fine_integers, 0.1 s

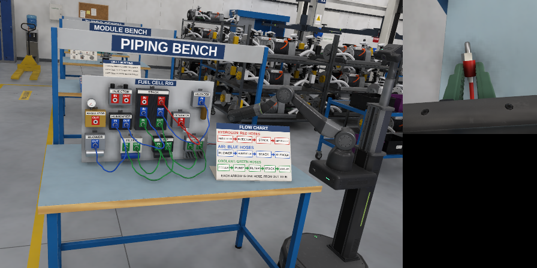R 470 -516 30, -38 -8 -92, -20 98 0, 15. Base. Camera 1574 1527 753, -35 -89 -30, -94 34 11
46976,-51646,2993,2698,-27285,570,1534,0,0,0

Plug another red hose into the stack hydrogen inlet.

44861,-49972,6197,3295,-27219,677,45,-1,3,2
